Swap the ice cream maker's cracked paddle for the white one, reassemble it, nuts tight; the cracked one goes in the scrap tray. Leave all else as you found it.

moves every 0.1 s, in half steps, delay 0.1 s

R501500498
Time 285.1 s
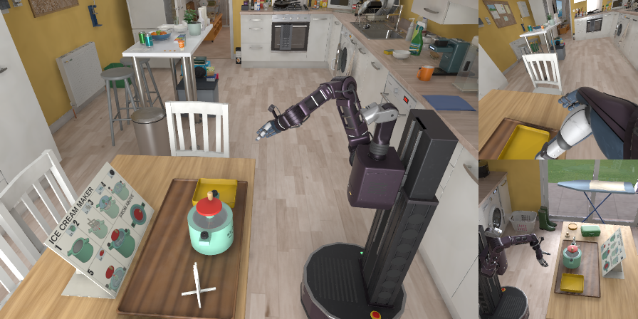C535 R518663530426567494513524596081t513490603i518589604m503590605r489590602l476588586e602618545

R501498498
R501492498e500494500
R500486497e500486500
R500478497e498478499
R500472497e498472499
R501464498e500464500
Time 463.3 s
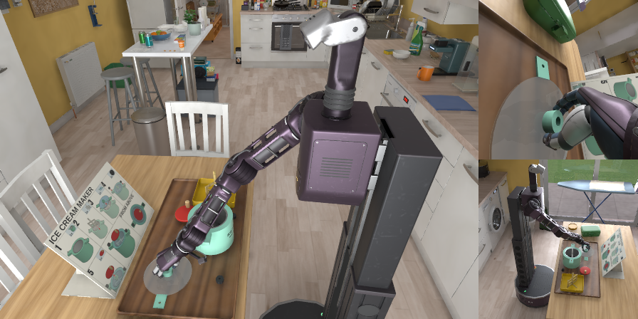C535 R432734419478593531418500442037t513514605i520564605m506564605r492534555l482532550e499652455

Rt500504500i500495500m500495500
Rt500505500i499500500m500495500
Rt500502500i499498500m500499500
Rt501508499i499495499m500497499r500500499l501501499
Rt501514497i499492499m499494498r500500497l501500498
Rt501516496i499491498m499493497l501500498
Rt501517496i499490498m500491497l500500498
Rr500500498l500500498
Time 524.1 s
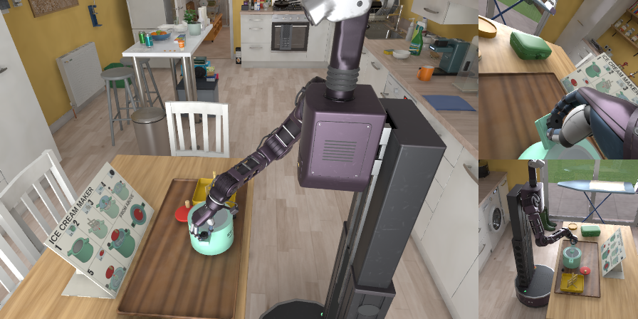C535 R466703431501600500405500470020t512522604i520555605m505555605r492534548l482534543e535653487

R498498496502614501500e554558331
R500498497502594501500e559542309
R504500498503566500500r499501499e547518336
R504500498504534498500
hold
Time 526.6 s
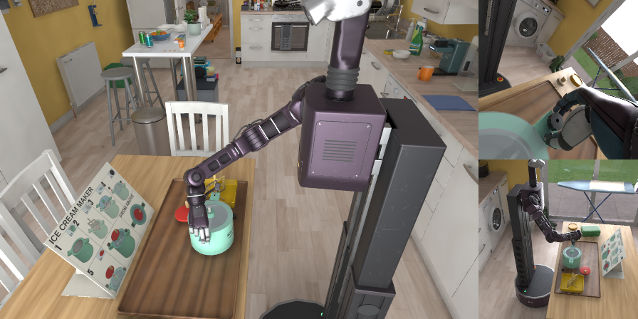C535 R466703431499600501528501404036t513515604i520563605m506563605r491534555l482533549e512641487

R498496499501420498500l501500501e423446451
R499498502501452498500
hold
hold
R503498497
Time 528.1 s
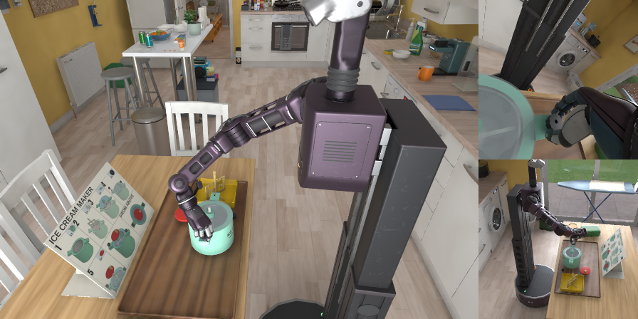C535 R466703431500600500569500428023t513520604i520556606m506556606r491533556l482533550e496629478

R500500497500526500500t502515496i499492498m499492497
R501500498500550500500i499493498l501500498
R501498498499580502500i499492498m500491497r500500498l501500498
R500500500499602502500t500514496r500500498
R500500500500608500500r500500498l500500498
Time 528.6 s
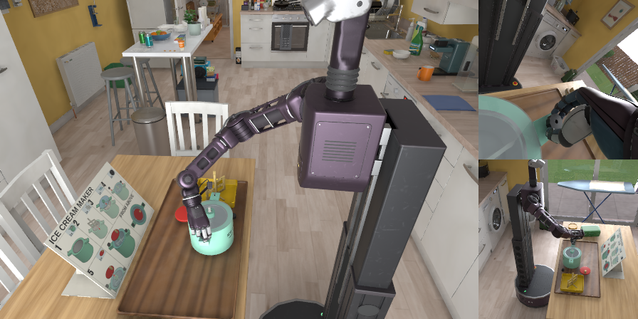C535 R466703431499600501533501406020t513522604i520555605m505555605r492533552l483533547e500629486

R502500501500606500500r500500498l500500498e549500557
R503500497499600502500e560522543
R503500497499596502500r500500498l500500498e580556523
R503500497499600502500
R501500498500610500500
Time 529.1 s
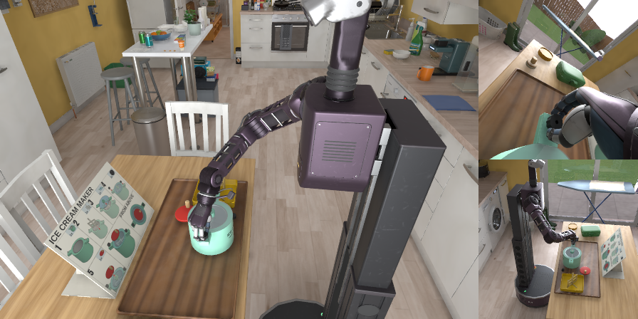C535 R466703431500600500449500414020t512522604i520554605m505556606r492533550l482533544e515633498

R501500498500614503500t504514497r500501499l500501499
R500500500500616503500
R503498500502618501500
R503500500502618501500
R501498498502602501500t502514496r500501499l500501500e536554389
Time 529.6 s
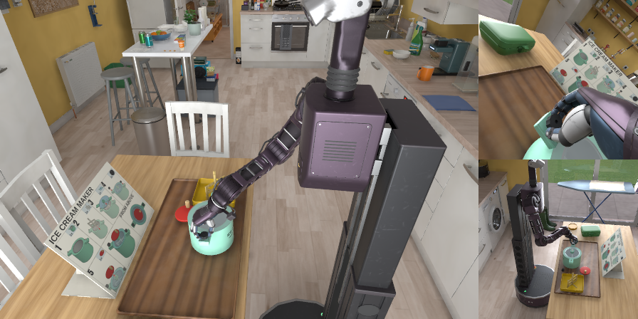C535 R466703431500600499400500494020t513522604i520555605m505556606r492534548l482534543e534654486

R500496494502578501500e553552362
R503500497503548500500e553538378
R506500500504524498500
hold
R503500500t505514496r500501499
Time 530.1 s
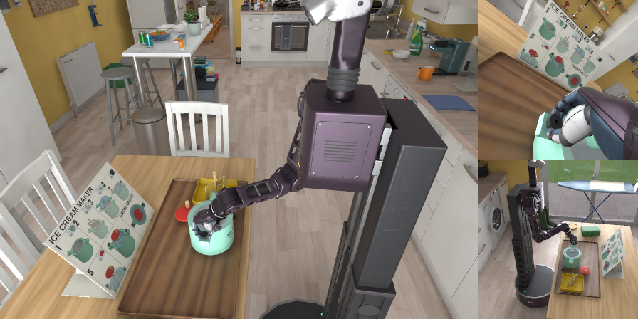C535 R466703431499600500409499541020t511522604i520554605m505556606r492535548l482535543e544664460

hold
Rt503509498i499495499m500494498r500501500
R504500498500500500500t500502500i500499500m500499500r500499500
R503500500500494500500t499498500i500501500m500502500
R503500500500476500500t499496500i500503500m500503500r500499500
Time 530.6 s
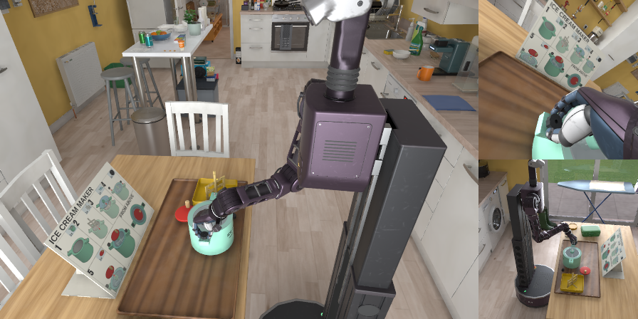C535 R466703431499600500409499540022t512522605i521555606m506557606r492535547l482535543e544664459

R501500498500450500500t499493499i500507499m500506499r500500501l500500501
R501500498500422500500t500494500i499508499m500507499r500499503l500498502
R500500500501402498500t501497500m500504499r500499506l501497503
R500500500500392500500i499502500l500499503
R498498499500392500500m500499500l500500503
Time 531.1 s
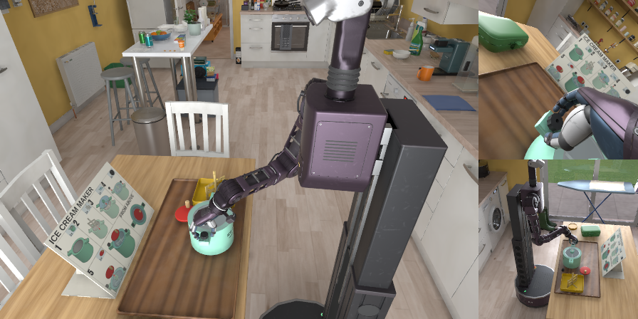C535 R466703431500600501401500483037t512515604i520564605m506564605r492533551l482533546e543661475

R498498499498392499500r500500502l501499502
R498498499498392499500r500500502l501500503
R499498502498392499500l500500501
R497498503498398499500l500500501
R497496500498416499500l500500501
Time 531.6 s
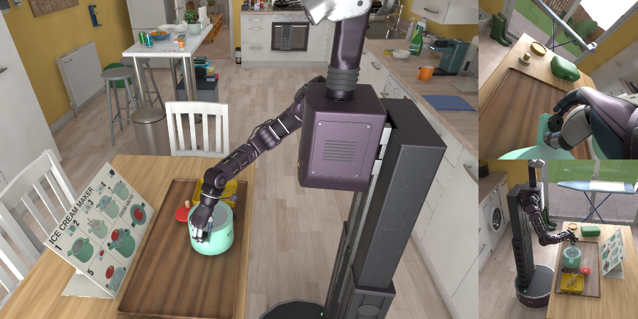C535 R466703431499600501454501411036t513515604i520564605m506563605r492534555l482533549e525644494

R497496497498440499500
R501498496498468499500
hold
R501498498
hold
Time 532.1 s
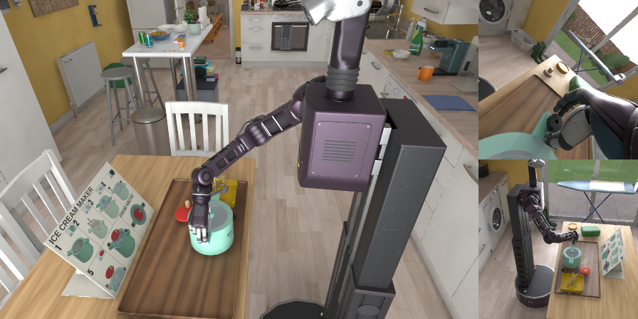C535 R466703431500600500488500401036t513515604i520564605m506563605r492534555l482533550e516639493

hold
hold
R500500497t500505500i500496500m500495500
R498502499502502501500
Ri500496500m500495500
Rt500504500i500496500m500495500
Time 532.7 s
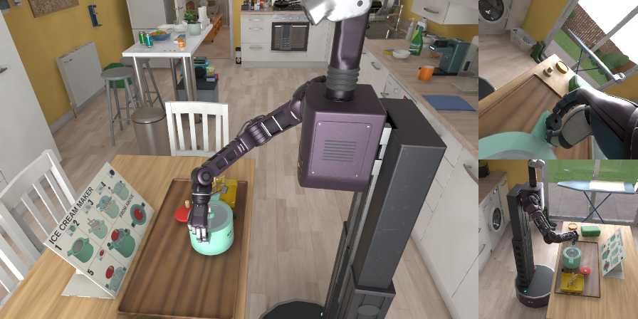C535 R465703431499600500487500401028t513519604i520560605m506559605r492534555l482533550e515639493

Ri500496500m500495500
R500500497500502500500t500504500i500496500m500495500
Rt500499500i500496500m499500500
R500500500500504500500t500504499i500499500m499498499
R500500500500518500500t501511498i500498499m500495498r500500499l500500498
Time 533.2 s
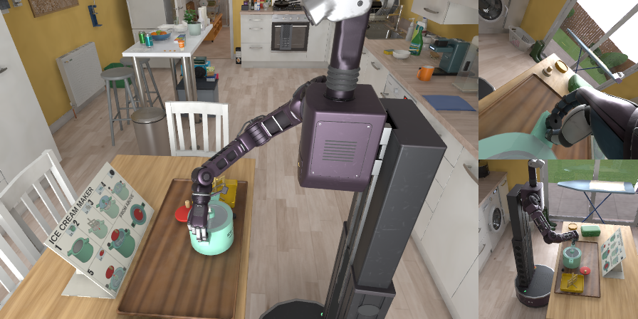C535 R465703431499600500486500401024t513520605i520556605m505556606r492534555l482533550e516639493

R500500500500538500500t501514496i499496498m500493497r500500497
R501500498500568500500t501510498i499496499m500494498l501500498
R501500498500586500500t501510498i499495499m499493498l501501498e559536505
R500498497499582502500t503510498r500500498
R498500499499564502500t504512497i499495499m499491497r500500498l500500498
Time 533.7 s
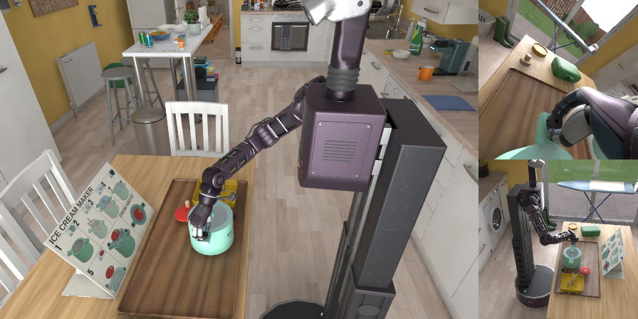C535 R466703431500600500442500418021t510522604i520555605m505556606r492534552l483533547e523642495

R497500500502538501500t506513497i499495499r500500498l500500498
Rt506515496i499494499m500490496r500500498
Rt507515496r500500498l500500498
R501500498i498493498m500493497
Rr499501499l500501499
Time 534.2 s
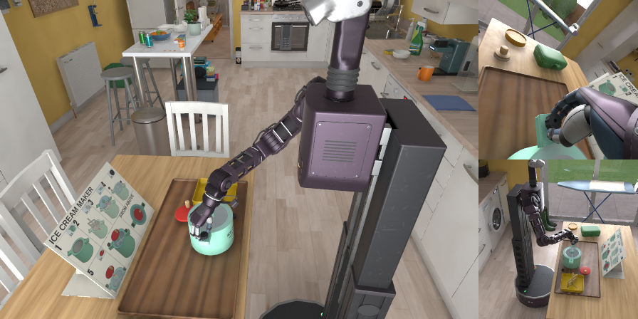C535 R465703432499600500425500434020t511523604i520556605m505554605r492533549l482534544e530648493

R503500497500510500500
R503500497500530500500
R503500497500544500500i499492498r500501499l500501499
R503500497500550500500
R503500497500542500500
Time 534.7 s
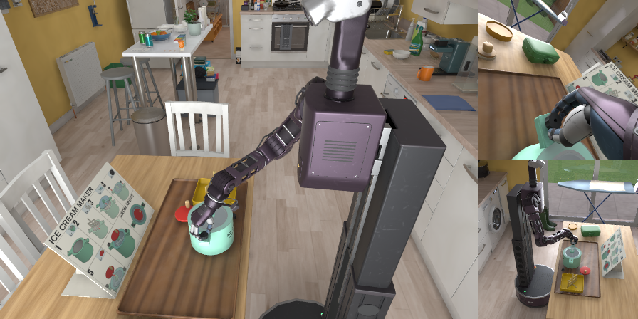C535 R465703432500600500413500450019t509523604i520555605m505554605r491535548l482535543e533651490

R501500496500524500500t509514497r500501499
hold
Rt511514496
hold
Rt509511497i498495498m500495498
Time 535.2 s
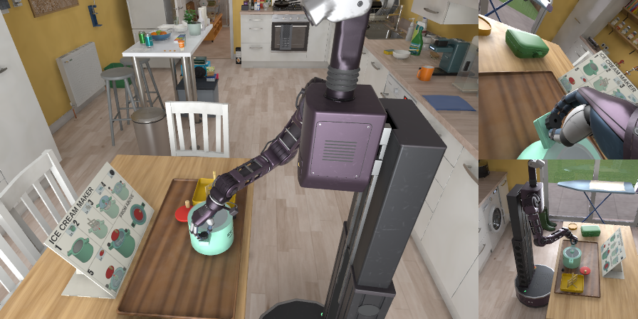C535 R465703432500600500407500463018t508524604i520555605m505554605r492536547l482535543e537655485

Rt503504499i499498499m500498499
R501500496500500500500t500499500i500501500m500501500
Rt500497500i500503500m500503500
Rt501495500i500505500m500505500
Rt504492500i500508500m500509500r500500503l500499503
R500496500i500506500m500507500r500499503l500499502
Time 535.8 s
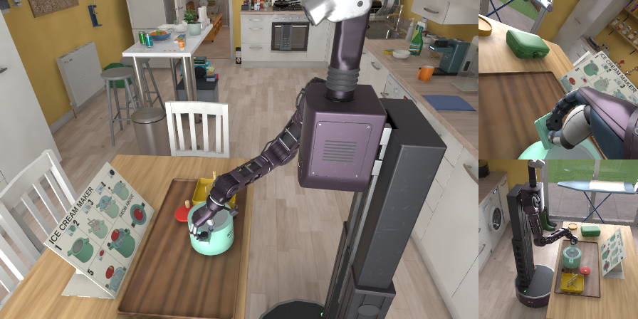C535 R466703431500600500407500463027t508519604i520559605m505558605r492536547l482535543e537655485

R500480500t503497500i500503500r500498506l501498505
R502462501500502500500r500500503l500499503
R509454518502510501500r500500503l500500503
R517454538502520501500t501500500r500500502l500500501
R530464567500534500500l500500501
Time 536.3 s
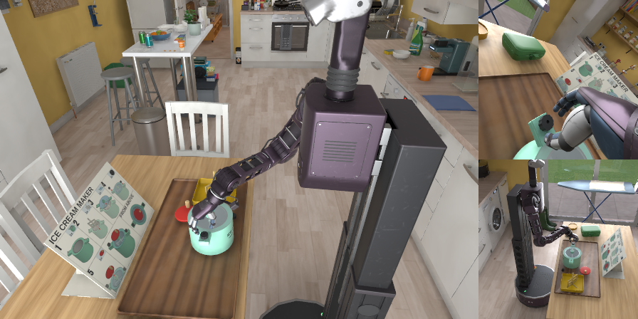C535 R467696434499600501406499467037t512515604i520564605m505564605r492535553l482534548e537654487

R537474586500544500500r500500502l500500501
R541480597500550500500
R543480599500550500500r500500501e562476542
R541482597501550498500l501499501e557472540
R539486596501548498500
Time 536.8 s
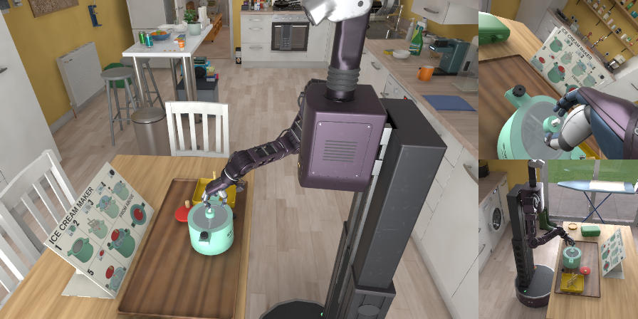C535 R476689456499600500400499505037t512515604i520564605m505564605r492534555l482533549e551650497

R536496588500546500500
R535506582502542501500
R529520571503538500500
R525532563501532498500
R521548552501528498500
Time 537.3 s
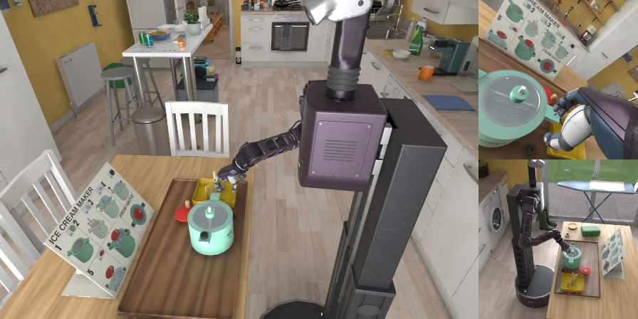C535 R485691477499600500409499541037t512515604i520564605m505564605r492534555l482533550e564645503

R518558544500522500500
R513572532500518500500e516512484
R509582523500512500500e508518478
R505594512503508500500e500526469
R503598505
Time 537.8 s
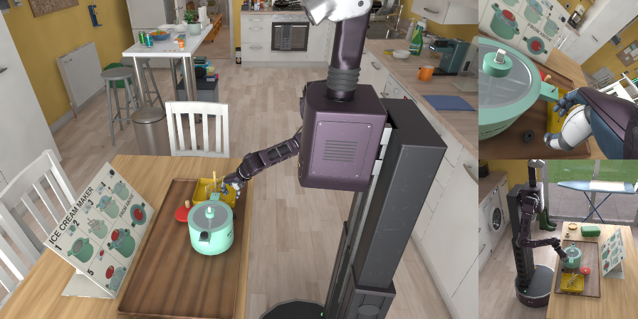C535 R488708486500600500416500555037t512515604i520564605m505564605r492534555l482533550e569646500

R500588500
R500574497
R498554499
R500536497
R500516497
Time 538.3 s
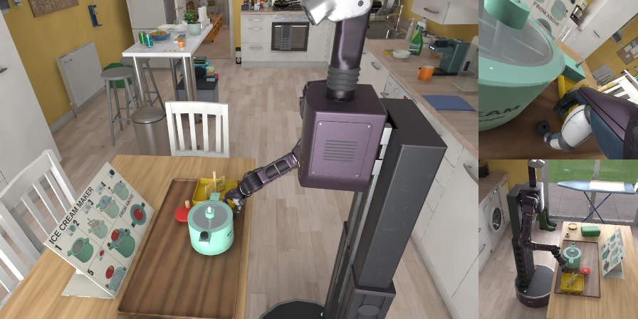C535 R489727487500600501417499555037t512515604i520564605m505564605r492534555l482533550e567653491

R500506497
hold
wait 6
R497500500
hold
hold
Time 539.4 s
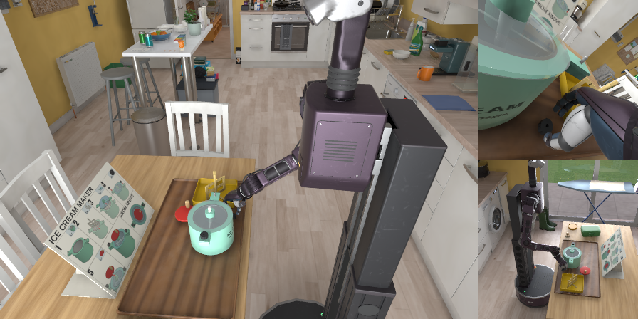C535 R489728487500600501417499555037t512515604i520564605m505564605r492534555l482533550e567654490

hold
R500516500498500499500
R501534498
R501538498497500500500
R500530497
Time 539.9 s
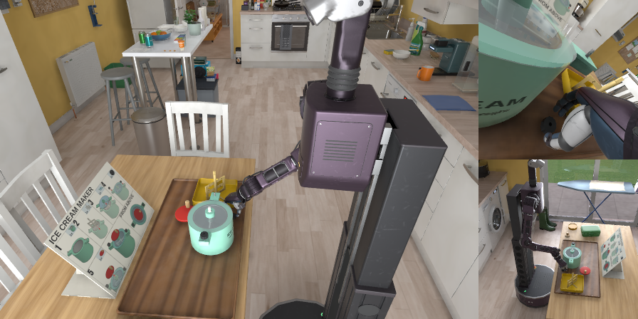C535 R489733487500600500417500555037t512515604i520564605m505564605r492534555l482533550e566655489

R498516499
hold
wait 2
R501500498t500504500i500496500m500495500
hold
Rt500504500i500496500m500495500
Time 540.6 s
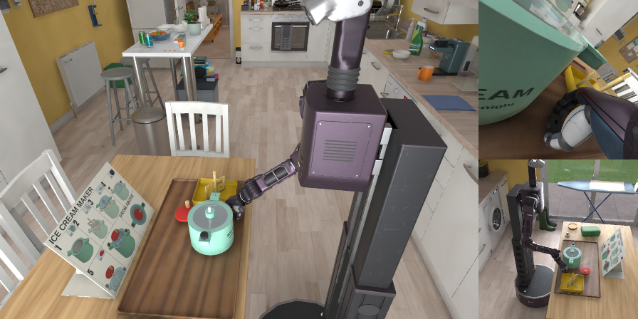C535 R489735487500600499417500555035t512515604i520563605m505563605r492534555l482533550e565656487

Rt500503500i500496500m500495500
Rt500503500i500496500m500495500
R498500499t500503500i500496500m500495500
Rt500503500i500496500m500495500
Rt500498500i500496500m500501500
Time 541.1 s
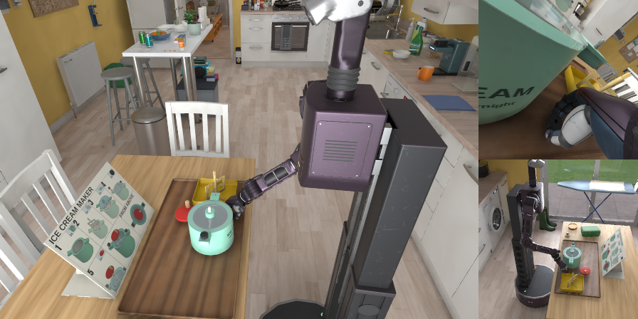C535 R489736487500600499417500555023t512520604i520556605m505555605r492534555l482533550e565656487

Rt500501500i499500500m500499499
Rt501506499i499499500m500497499l500500499
Rt501512498i499497499m500494498r500500497l500500498
Rt501509498i500497499m500496499
R498490499i500496499m500495499l501500498
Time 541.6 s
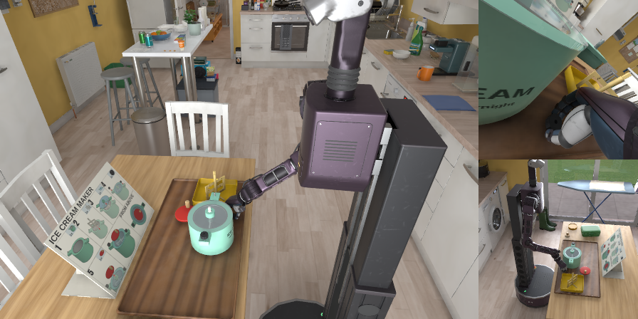C535 R489736487500600499417500555021t513521604i519555605m505554605r492534555l482533549e565656487

R498470499r500500498l501500498
R500446500t500508499r500500498
R500424500i499496499m500495498r500500498l500500498e515472541
R500406500t500510498r500500498l500500498e514466548
R498396499t500511497i499495498m499494497r500500498e513464550
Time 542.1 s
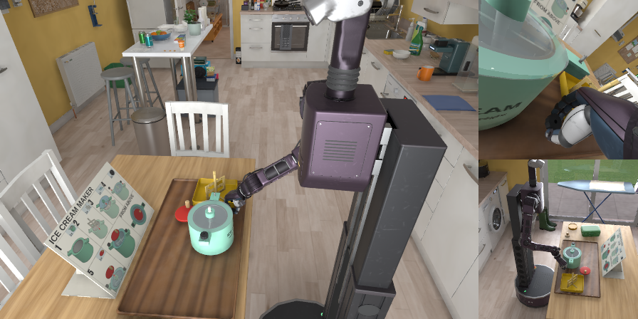C535 R489726487500600499417500556021t513521604i520555605m506553606r492534551l483533546e567653492

R498392499500498500500t500512497r500500498l500501498e510462547
R498392499501494498500e504458548
R497400497501490498500t501512497i500495499r500501498e497456547
R494408498500484500500
R493416499498478499500
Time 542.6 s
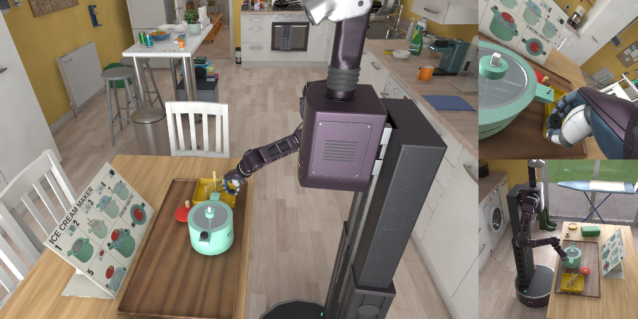C535 R489700487500600500415500553020t512521604i520555605m505553605r492534548l482534544e569643503

R492426501498474499500
R490436499500468500500r499501499l500501499
R488444498500462500500
R487454497500456500500
R486464498500450500500
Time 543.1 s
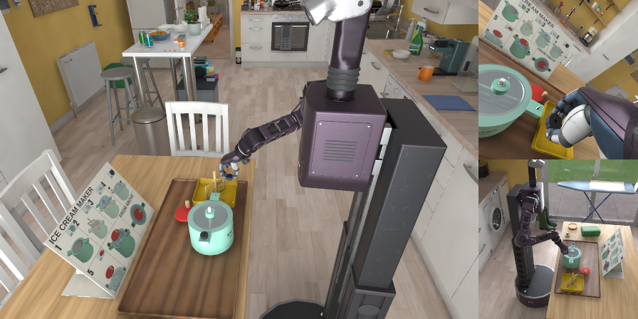C535 R487682487500600500405500530020t513521604i520555605m505553605r491535547l482534543e567629515

R486474498500444500500
R483484499500438500500
R481492497498432499500
R480500499498428499500
R479508500499424502500
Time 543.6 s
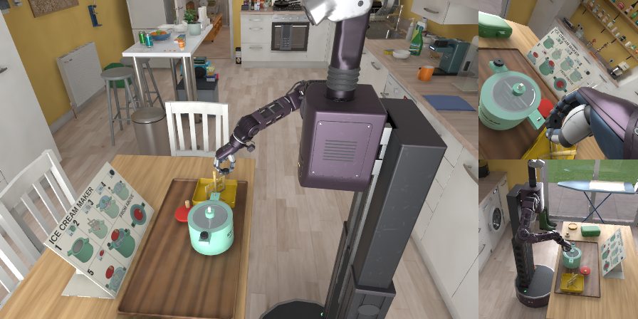C535 R483676487501600500402501481020t513521604i520555605m505553605r491536547l482535543e562614523

R477516502499420502500
R476522501499418502500
R475524495499414502500
R477522493499412502500
R477522493499412502500
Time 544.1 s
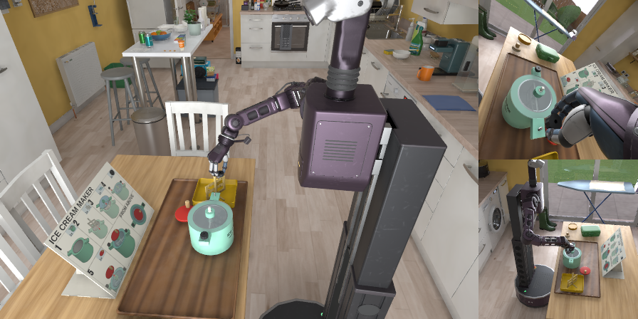C535 R477680488500600500436500423020t513521604i520555605m505553605r491536547l482535543e552618522

R478524495500414500500
R480526496500418500500e411518467
R481530497502430501500e415498473
R487536500502450501500e436496477
R494540498502470501500e457502480
